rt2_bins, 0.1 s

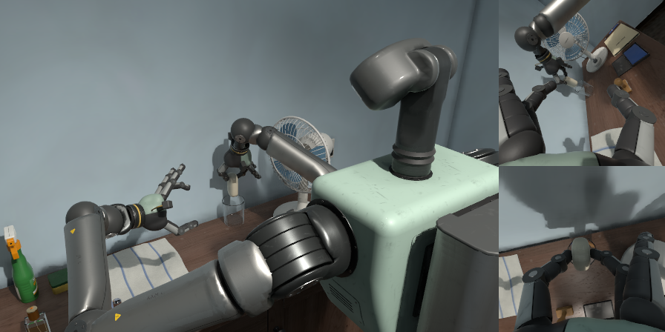R 791 -51 187, 47 -7 -88, -14 -99 0, 22, tips 0 -22 144, 23 88 141, 0 18 146, -23 88 141. L 569 202 263, 20 -95 -23, -56 8 -83, 81, tips 0 50 145, 23 -102 129, 0 -48 147, -23 -102 129. Camera -347 547 841, 78 -45 -43, -51 -86 -2

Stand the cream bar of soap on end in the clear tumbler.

0 128 129 124 128 128 128 240 128 128 128 128 128 128 128 128 128 128 128 128 128 128 128 128 128 128 90 128 128 128 128 128 128 128 128 128 128 128 128
